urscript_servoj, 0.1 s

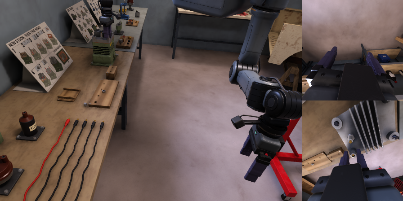R joints 93 132 -119 101 -64 -6 121, 42 -658 212, 0 0 -100, -90 -44 0, 26. L joints -3 -2 31 113 19 -105 69, 361 441 192, 13 -4 -99, 87 48 9, 94. Torso joints 627. Base. Camera 880 488 673, -63 -54 -57, -69 72 8
servoj([1.6150, 2.3120, -2.0697, 1.7596, -1.1181, -0.1099, 2.1100]) # right
rq_move(184) # right
servoj([-0.0476, -0.0390, 0.5346, 1.9725, 0.3385, -1.8376, 1.2082]) # left
rq_move(0) # left
set_torso([0.627])
set_base([0.000, 0.000, 0.0000])

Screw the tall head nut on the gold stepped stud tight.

servoj([1.5436, 2.2831, -2.0722, 1.7667, -1.0567, -0.0768, 1.6681]) # right
servoj([-0.0476, -0.0409, 0.5352, 1.9694, 0.3386, -1.8335, 1.2069]) # left
set_torso([0.629])
set_base([0.000, 0.000, -0.0001])
